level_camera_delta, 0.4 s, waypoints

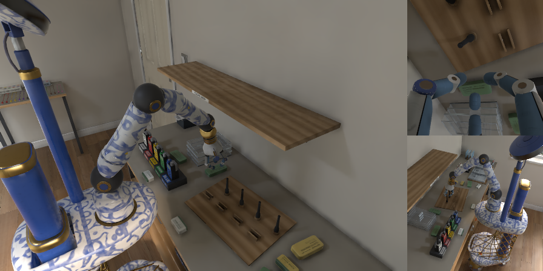R 46 740 968, 19 97 12, -94 14 32, 30, tips 0 -23 147, 20 11 147, -20 11 147. Base. Camera 915, -1 51 86, 100 2 0

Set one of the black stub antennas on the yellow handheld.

R538516472498473489501i500500500m500500500 B500500500
